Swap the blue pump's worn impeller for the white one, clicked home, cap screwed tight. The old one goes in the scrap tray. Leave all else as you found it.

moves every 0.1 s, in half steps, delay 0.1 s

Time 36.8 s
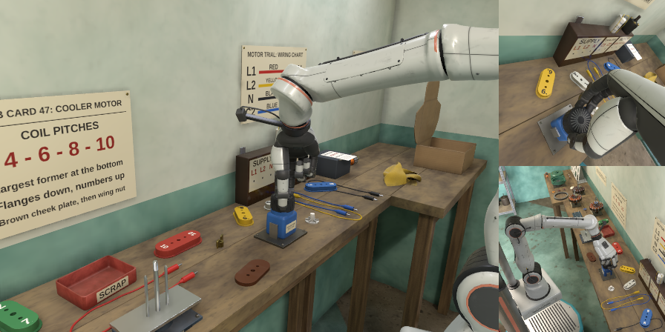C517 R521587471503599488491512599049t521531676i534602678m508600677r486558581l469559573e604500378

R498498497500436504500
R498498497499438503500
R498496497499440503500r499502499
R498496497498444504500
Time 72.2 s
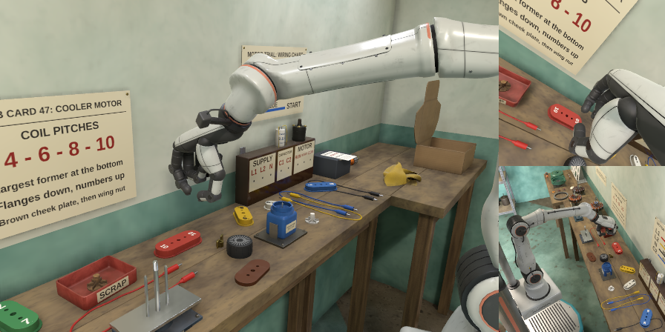C517 R476576444496600503420495559012t524543655i525591657m509562605r486558594l470555584e601499381

R557494540502470499500
R557498540500468500500
R554498539500468500500
R555500541499470498500
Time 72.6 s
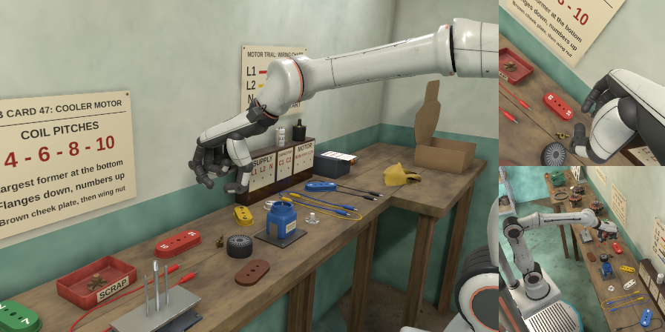C517 R488576453495600502408494539012t524543655i525591657m509562605r486558594l470555584e604499379

R558502541499468498500
R563504545501464497500
R564504547501462497500
R570508552499460498500
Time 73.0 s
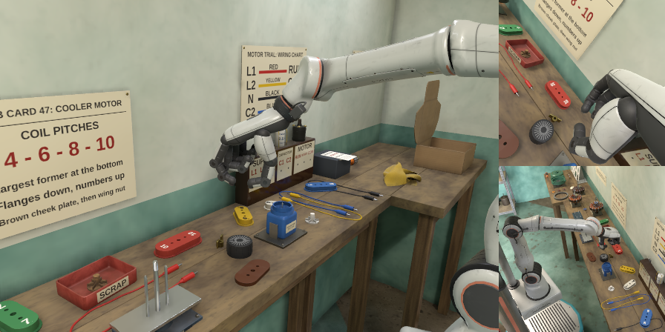C517 R501576462495600501401495514012t524543655i525591657m509562605r486558594l470555584e601499381

R577514557499456498500
R585520562501452497500
R595528569500446496500
R600536573498442494500
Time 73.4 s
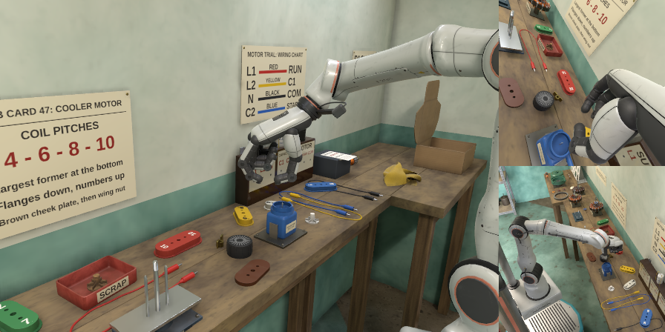C517 R517579474494600500401494484012t524543655i525591657m509562605r486558594l470555584e595500394

R599548572498444494500
R593560566498448494500
R579574556498454494500
R562578543500464493500
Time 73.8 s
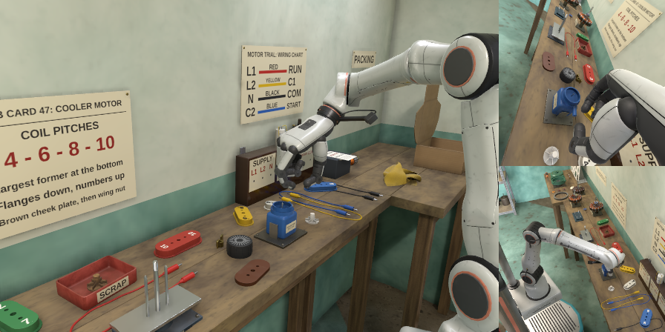C517 R537590488495600498415494447012t524543655i525591657m509562605r486558594l470555584e592507416

R539568527501478494500
R520546513500488496500
R508522502
hold
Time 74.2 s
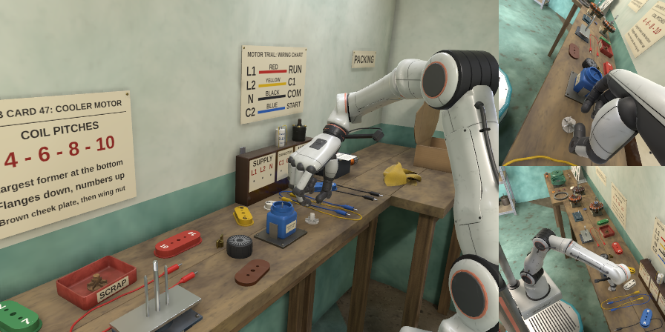C517 R544602494496600497424495435012t524543655i525591657m509562605r486558594l470555584e591511424

hold
hold
hold
hold
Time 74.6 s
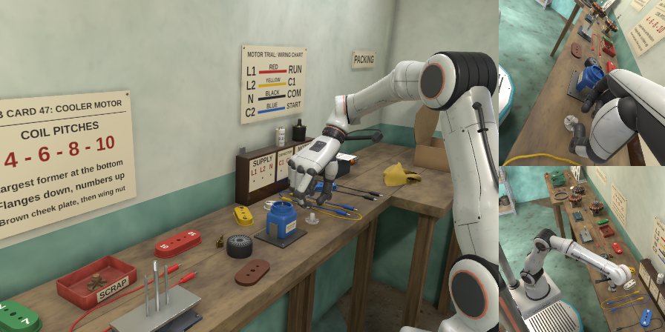C517 R545602493497600497424496435012t524543655i525591657m509562605r486558594l470555584e591511424

hold
R498500497
hold
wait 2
R501504497
